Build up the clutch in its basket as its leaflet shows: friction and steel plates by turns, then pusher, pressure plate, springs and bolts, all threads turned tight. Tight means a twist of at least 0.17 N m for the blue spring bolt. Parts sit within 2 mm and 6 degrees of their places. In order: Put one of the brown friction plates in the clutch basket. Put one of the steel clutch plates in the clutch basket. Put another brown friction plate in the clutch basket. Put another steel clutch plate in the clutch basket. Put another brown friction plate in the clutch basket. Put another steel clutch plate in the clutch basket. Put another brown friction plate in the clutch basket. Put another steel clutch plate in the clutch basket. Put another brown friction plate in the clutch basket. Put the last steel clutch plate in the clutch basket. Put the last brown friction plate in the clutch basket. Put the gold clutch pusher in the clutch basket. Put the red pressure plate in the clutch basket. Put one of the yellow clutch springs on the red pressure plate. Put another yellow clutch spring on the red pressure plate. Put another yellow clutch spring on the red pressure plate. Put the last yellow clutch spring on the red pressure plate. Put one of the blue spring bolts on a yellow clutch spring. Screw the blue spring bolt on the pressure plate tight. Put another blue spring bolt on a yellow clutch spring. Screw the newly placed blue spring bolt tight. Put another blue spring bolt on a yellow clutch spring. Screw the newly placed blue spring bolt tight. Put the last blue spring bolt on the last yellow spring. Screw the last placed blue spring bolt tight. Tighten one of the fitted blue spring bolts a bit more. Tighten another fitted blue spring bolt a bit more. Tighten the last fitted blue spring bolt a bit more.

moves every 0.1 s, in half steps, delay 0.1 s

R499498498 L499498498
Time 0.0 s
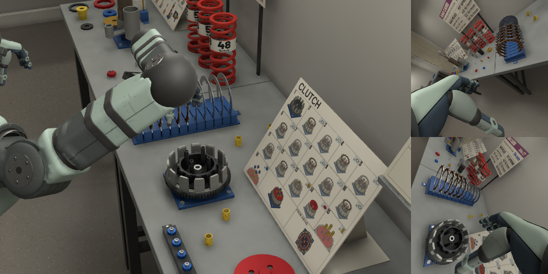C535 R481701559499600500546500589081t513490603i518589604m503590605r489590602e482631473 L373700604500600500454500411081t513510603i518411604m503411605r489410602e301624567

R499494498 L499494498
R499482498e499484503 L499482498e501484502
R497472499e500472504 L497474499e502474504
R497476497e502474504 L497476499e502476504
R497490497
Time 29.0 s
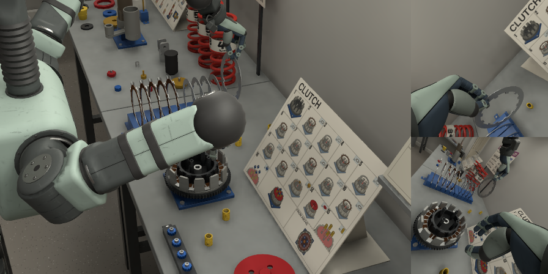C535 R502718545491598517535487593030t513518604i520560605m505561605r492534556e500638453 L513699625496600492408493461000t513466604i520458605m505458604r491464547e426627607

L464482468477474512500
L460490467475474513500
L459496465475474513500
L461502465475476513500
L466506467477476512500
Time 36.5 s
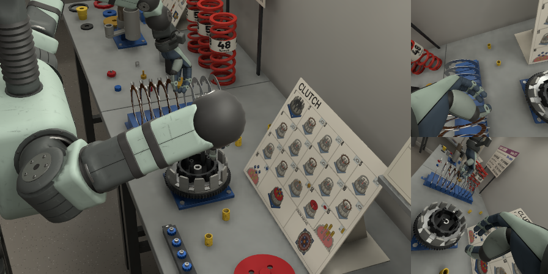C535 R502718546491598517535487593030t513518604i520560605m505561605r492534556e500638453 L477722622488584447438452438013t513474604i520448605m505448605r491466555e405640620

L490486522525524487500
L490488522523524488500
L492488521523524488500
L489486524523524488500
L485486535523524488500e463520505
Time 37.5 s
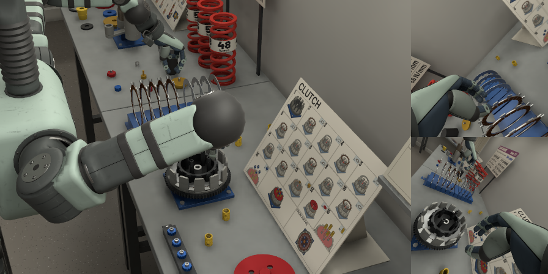C535 R502718545491598517535487593030t513518604i520560605m505561605r492534556e500638453 L472717639497600494407495463013t513474604i520448605m505448605r491466555e385653623

L490514513509508496500
L494514507
L498504501
hold
hold
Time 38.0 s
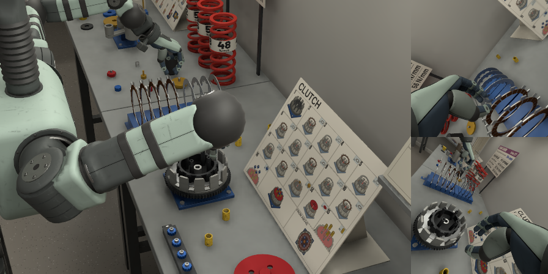C535 R502718545491598517535487593030t513518604i520560605m505561605r492534556e500638453 L471720643500600500405500468013t513474604i520448605m505448605r491466555e382667624

hold
L498514496502502499500
L499530494
L498536494
L498532496i500501500m500502500
L498520496500500500500t500496500i500504500m500505500
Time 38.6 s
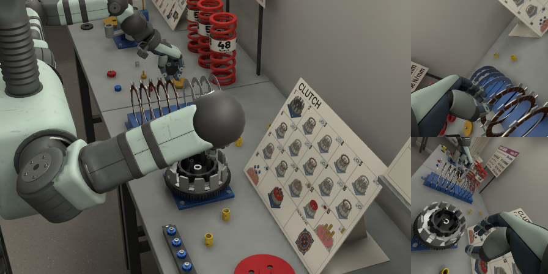C535 R502718546491598517535487593030t513518604i520560605m505561605r492534556e500638453 L471725642500600500405500469013t513474604i520448605m505448605r491466555e381669624

L498508496m500505500
Li500505500m500505500
Lt500497500i500505500m500505500
L497496499t500497501i500505500m500505500
Lt500497501i500505500
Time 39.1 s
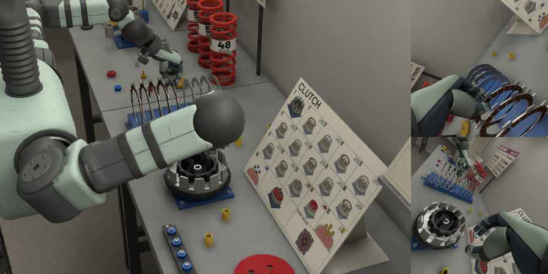C535 R502718545491598517535487593030t513518604i520560605m505561605r492534556e500638453 L471729642500600500405500469003t513470604i520453605m505455606r491466555e382669624

Lt500495498i499503499m500503498
Lt502481491i498508496m499509494r500499498
Lt504470482i496513492m499514490r500500497
Lt505468481i496515492m499516490
Lm499516490r500500498
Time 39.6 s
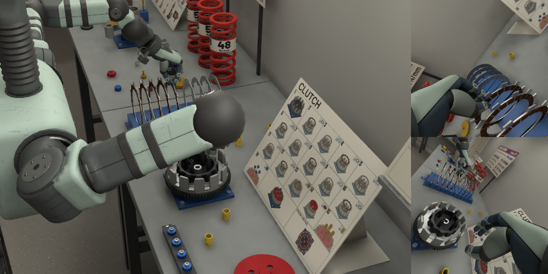C535 R502718546491598517535487593030t513518604i520560605m505561605r492534556e500638453 L471729642500600500405500469000t513467604i521457605m504457605r491466554e382669624

Lr500500498
Lr500500498
Li495515492r500500498
hold
L495496498r500499498
hold
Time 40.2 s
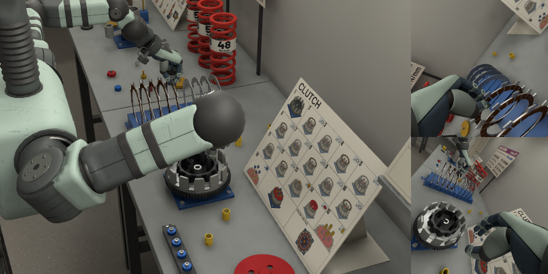C535 R502718546491598517535487593030t513518604i520560605m505561605r492534556e500638453 L471729642500600500405500469000t513467603i520457605m505457605r491466550e382669624

hold
Lr500499498
hold
L497488497
L498472496
L498458494
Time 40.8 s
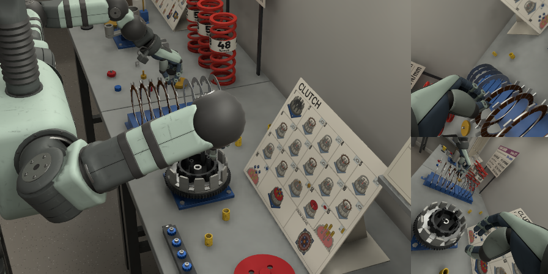C535 R502718546491598517535487593030t513518604i520560605m505561605r492534556e500638453 L471728642500600500405500469000t513467603i519457605m505457605r491464547e381670624

L498448494
L501444487
Re501502502 L507446471e512474502
L513446449e519474503
L520446426e524454500
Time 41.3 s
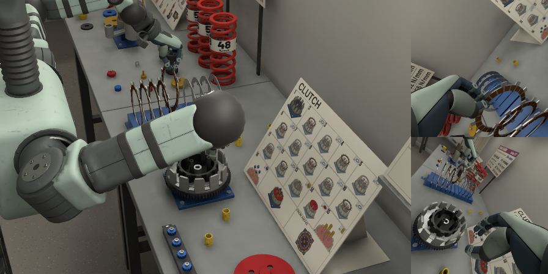C535 R502718546491598517535487593030t513518604i520560605m505561605r492534556e500638453 L472714640501600501405501469000t513467603i519457605m505458605r491464547e383665624

L524442415e530442498
L522442414
L516452421496498502500
L507464440493494503500
L496478456486488508500
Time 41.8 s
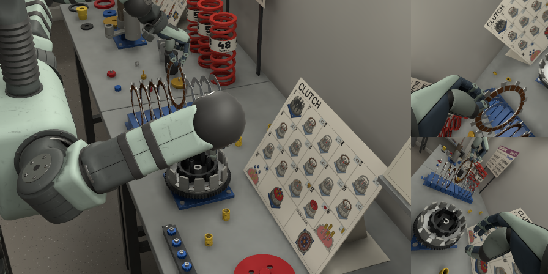C535 R502718545491598517535487593030t513518604i520560605m505561605r492534556e500638453 L478700619499600500405499468000t513467603i519457605m505458605r491464547e390651623

L488486462480482513500
L485494465478480514500
L484502468476478515500
L486510467476476515500
L492514471477478517500
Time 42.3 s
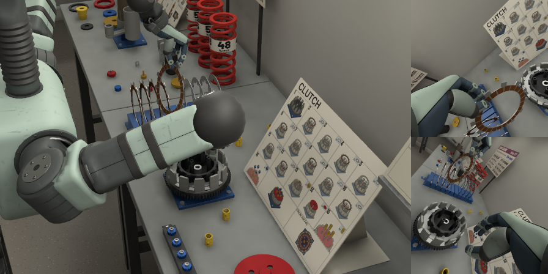C535 R502718545491598517535487593030t513518604i520560605m505561605r492534556e500638453 L475698608490598481413482455000t513467603i519457605m505458605r491464547e395643621

L495518474477478517500
L499520477476478515500
L501520478476478515500
L501522478476478515500
L504526479476478515500t503470482r500499500
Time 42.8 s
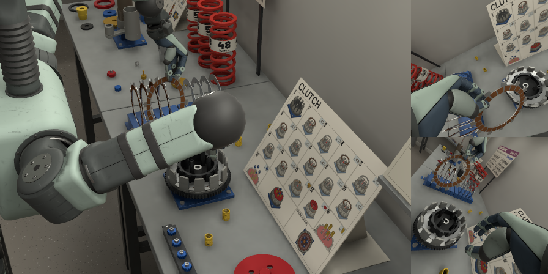C535 R502718546491598517535487593030t513518604i520560605m505561605r492534556e500638453 L474703600482588456429458444000t513467603i519457605m505458605r491464547e401641620

L506528478476478515500
L508530477478476514500
L508532477478476514500
L510532478476478515500
L514534481476478515500
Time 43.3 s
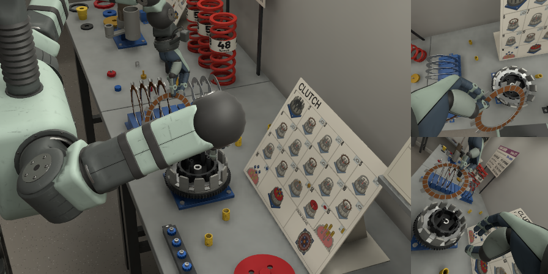C535 R502718545491598517535487593030t513518604i520560605m505561605r492534556e500638453 L476711594483572433449435443000t513466603i519457605m505458605r491463547e407643621

L514534483476478515500
L513530486477478517500
L512528488479478516500
L512530488478476514500
L512530488476476515500
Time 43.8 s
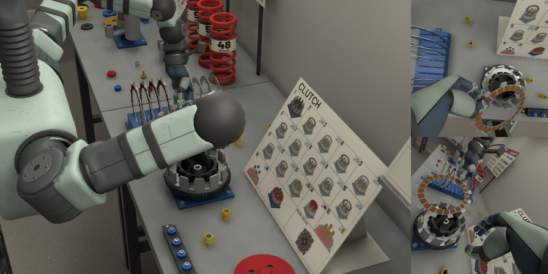C535 R502718546491598517535487593030t513518604i520560605m505561605r492534556e500638453 L480719590490553416472417452000t513466603i519457605m505458605r491463547e415648621

L515530489476478515500
L518530490476478515500
L518530490478478514500
L514526492481480512500
L510518493484484509500
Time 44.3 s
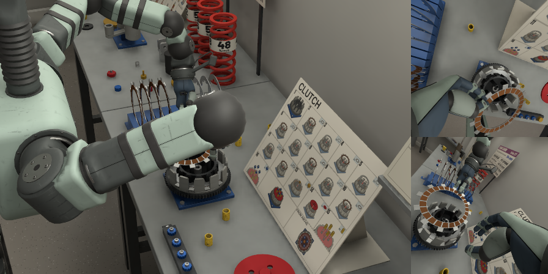C535 R502718546491598517535487593030t513518604i520560605m505561605r492534556e500638453 L486728587503531405494405469000t513466603i519457605m505458605r491463547e421656622

L505510496489492505500
L501504497496496502500
hold
hold
hold
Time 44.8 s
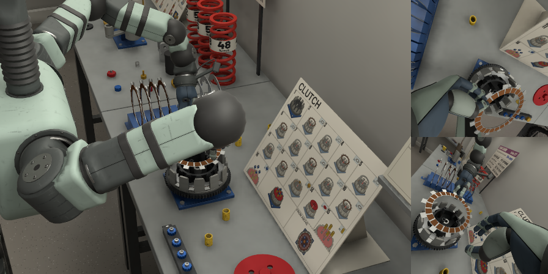C535 R502718546491598517535487593030t513518604i520560605m505561605r492534556e500638453 L488731586510524403501403476000t513466603i519457605m505458605r491463547e422659622

hold
L499498498
L501498497
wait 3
L500506500505498496500
L501514502511496491500
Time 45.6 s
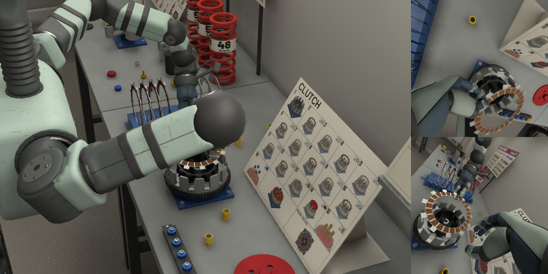C535 R502718545491598517535487593030t513518604i520560605m505561605r492534556e500638453 L488731586510524403501403476000t513466603i519457605m505458605r491463547e422659622

L501518502513496490500
L503518501510496493500
L502522499505498496500
L499524498
L499514498502500499500
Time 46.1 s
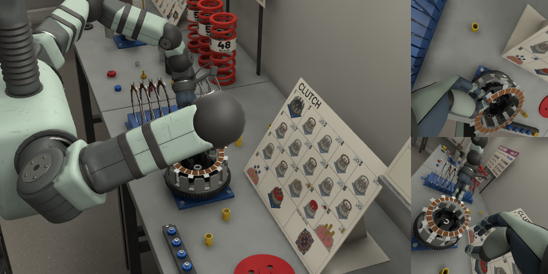C535 R502718545491598517534487593030t513518604i520560605m505561605r492534556e500638453 L489736587514531406495405468000t513466603i519457605m505458605r491463547e420661623

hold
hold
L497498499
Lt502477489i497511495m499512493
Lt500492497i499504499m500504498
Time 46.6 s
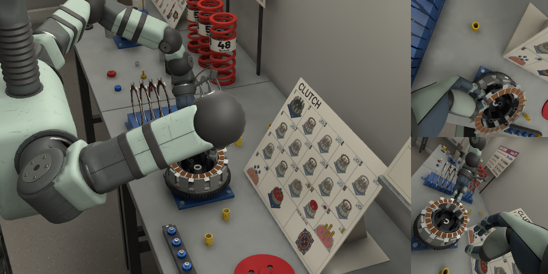C535 R502718545491598517535487593030t513518604i520560605m505561605r492534556e500638453 L489738587514532406495406467000t513466603i519456605m505457605r491463547e421662623

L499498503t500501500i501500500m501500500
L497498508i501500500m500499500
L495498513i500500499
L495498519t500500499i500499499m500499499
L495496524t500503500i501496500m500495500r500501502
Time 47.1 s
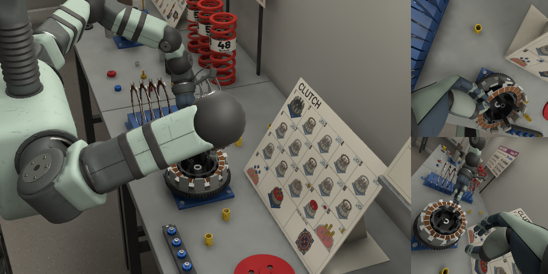C535 R502718545491598517535487593030t513518604i520560605m505561605r492534556e500638453 L489738590514532406495406467000t513468603i519456605m505456605r491463547e420662623

L493490534t500506501i501493501m500492500r500501504
L493484538t500504501r500501504
L498482531506504498500r500501505
L503484523512510493500r500501504
L508482525518518490500r500501504
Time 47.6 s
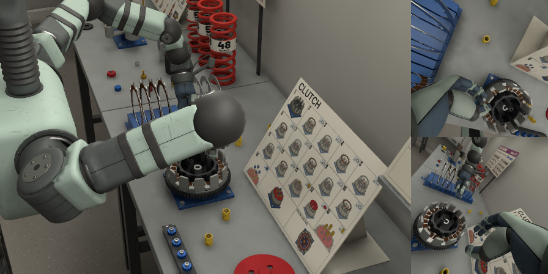C535 R502718546491598517534487593030t513518604i520560605m505561605r492534556e500638453 L488735599513534407493407465012t513473604i520449606m505449605r491465552e420659622

L511476530521522489500
L512474534525522487500
L511476536525524487500
L511478536525524487500
L512480534525524487500
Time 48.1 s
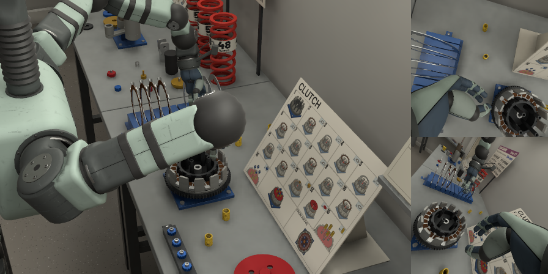C535 R502718545491598517535487593030t513518604i520560605m505561605r492534556e500638453 L491731609499552415473418450012t513473604i520449606m505448605r491466555e424652620

L512480532525524487500
L512482532525524487500
L510482533524524485500
L510484533524524485500
L510484533525522487500
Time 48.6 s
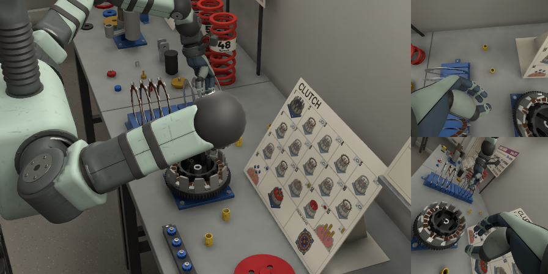C535 R502718545491598517535487593030t513518604i520560605m505561605r492534556e500638453 L494727620489571431451436441012t513473604i520449606m505448605r491466555e426647617

L510484533525522487500
L510484533527524486500
L510486533527524486500
L509488531524524485500
L508488529524522485500e493502505
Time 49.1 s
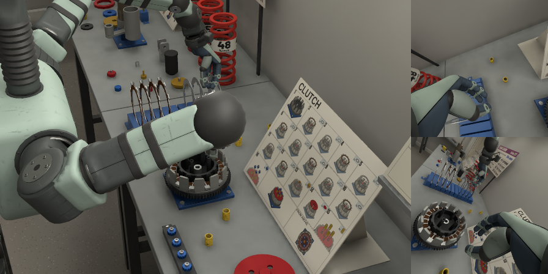C535 R502718545491598517535487593030t513518604i520560605m505561605r492534556e500638453 L497724631486587453430458442012t513473604i520449606m505448605r491466555e426643616

L507488527525522487500
L506490528525524487500
L508490534525524487500
L512490543525524487500
L513492545524524485500
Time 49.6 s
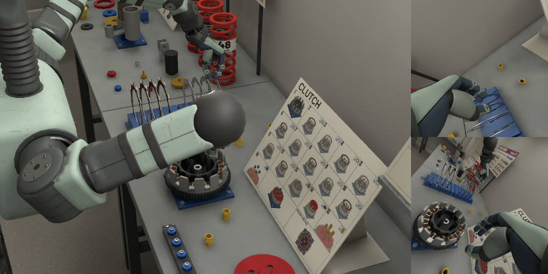C535 R502718545491598517535487593030t513518604i520560605m505561605r492534556e500638453 L500721643491598481413483454012t513473604i520449606m505448605r491466555e422642617

L510498539522522486500
L504502529521520489500
L503504518519518489500
L504508514512512493500
L503516512506504498500
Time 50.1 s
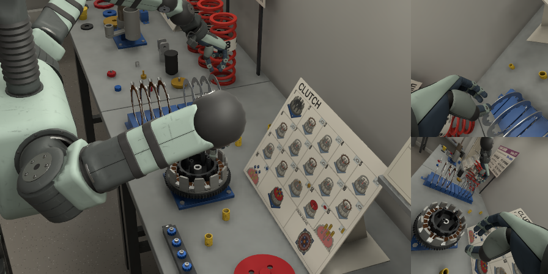C535 R502718546491598517535487593030t513518604i520560605m505561605r492534556e500638453 L503722651499600499405499468012t513473604i520449606m505448605r491466555e420644619

L501512506
hold
hold
hold
hold
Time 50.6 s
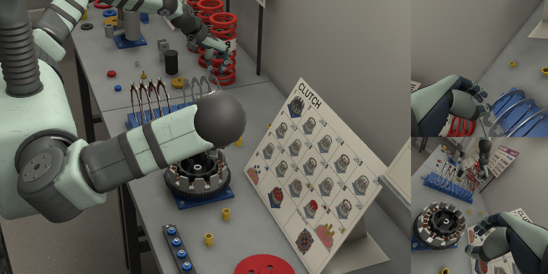C535 R502718545491598517535487593030t513518604i520560605m505561605r492534556e500638453 L503725653499600500405500469012t513473604i520449606m505448605r491466555e421646619

L497510499
L498524501
L498530501
L497526499i500503499m500501500
L499514498t500496500i500506499m500504500
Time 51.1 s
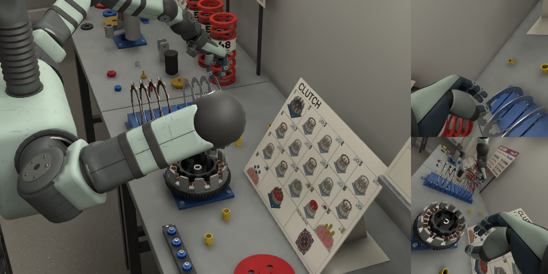C535 R502718546491598517535487593030t513518604i520560605m505561605r492534556e500638453 L503730653499600500405499469012t513473604i520449606m505448605r491466555e422648619

L498504496i500505500
L498498496i500504500m500504500
Lt500497500i500504500m500505500
Lt500497500i500505500
Lt500497500m500505500
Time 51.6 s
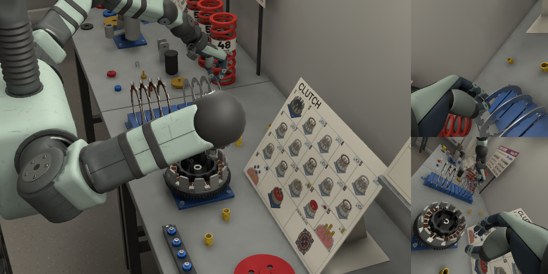C535 R502718545491598517535487593030t513518604i520560605m505561605r492534556e500638453 L503732653500600500405500469001t513469604i520455605m505454605r491466555e423650620

Lt500496499i499503499m500502499
Lt502482492i497508495m500507495r500500498
Lt504471484i496514493m499512492
Lt505468481i496516491m499514491r500500498
Lt504470482i496517491m498514491r500500498
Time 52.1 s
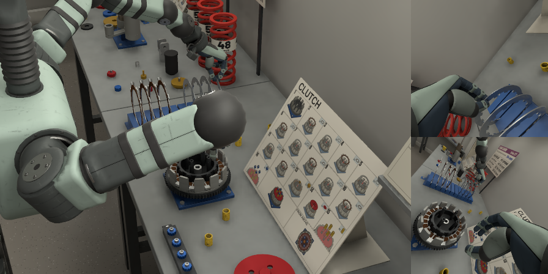C535 R502718546491598517535487593030t513518604i520560605m505561605r492534556e500638453 L503732653499600500405500469000t513465603i518457605m505457604r491466553e423650620

Lr500500498
Lr500500498
Lr500500498
L498488496
L498470496r500500498
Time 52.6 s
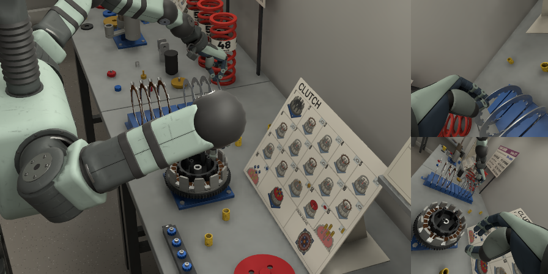C535 R502718546491598517535487593030t513518604i520560605m505561605r492534556e500638453 L503732653500600500405500469000t513465603i520457605m505457604r491466551e422650620

L497454497
L497444497r500499498
L502442484500500500500
L509444466
L516444445r500499499e500474489
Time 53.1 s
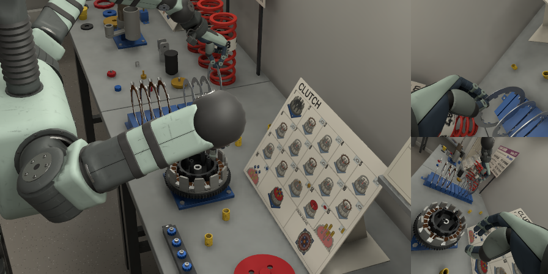C535 R502718546491598517535487593030t513518604i520560605m505561605r492534556e500638453 L503719651500600500405500469000t513465603i520458605m505457604r491465548e420643618

L522442425e503470486
L522442414e508462479
L518442410
L509452420496496502500
L498470444491490504500
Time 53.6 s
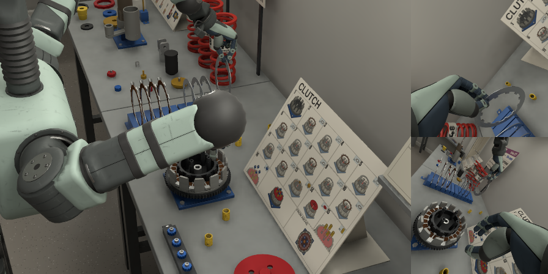C535 R502718545491598517535487593030t513518604i520560605m505561605r492534556e500638453 L509704630500600500405500469000t513465603i520458605m505457604r491464548e420633614

L489482464483484507500
L480488469479478511500
L474490470477476512500
L469494468475476513500
L464498468475474513500
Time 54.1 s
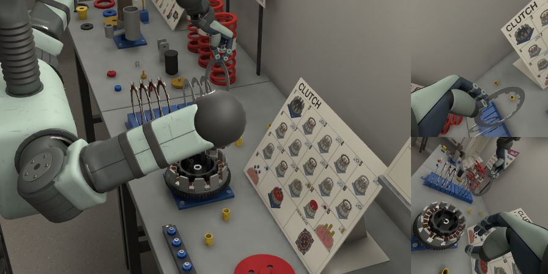C535 R502719546491598517535487593030t513518604i520560605m505561605r492534556e500638453 L504700620493598481413484453000t513465603i520458605m505457604r491464548e420629611

L464504468475474513500
L467508469475476513500
L469512470476476515500
L474514470476474515500
L477514471475474513500
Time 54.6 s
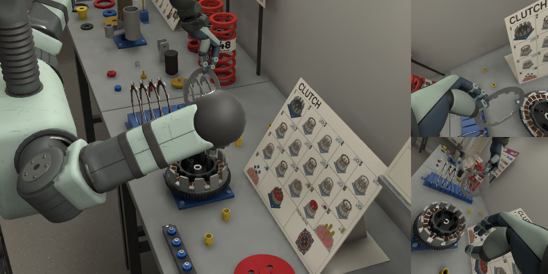C535 R502718546491598517535487593030t513518604i520560605m505561605r492534556e500638453 L495702611488589456430461440000t513465603i520458605m505457604r491464548e418629612

L477516471475476513500
L477518471477476512500
L476520469477474512500
L477522466475474513500
L478526468475476513500
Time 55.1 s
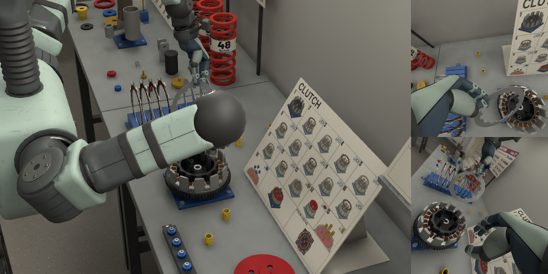C535 R502718545491598517535487593030t513518604i520560605m505561605r492534556e500638453 L489708601492573432454437437000t513465603i520458605m505457604r491464548e416635616

L480526469475476513500
L483526470475474513500
L484526472475474513500
L486530473475476513500
L489532474477476512500
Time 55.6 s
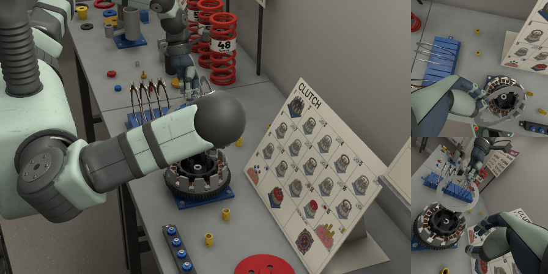C535 R502718545491598517535487593030t513518604i520560605m505561605r492534556e500638453 L485715594502556417476420445000t513465603i520458605m505457604r491464548e414641619

L491534474477474512500t505470482m499514492r500500499
L495536474475474513500
L498538475475476513500
L499538478477476512500
L501534482480478509500
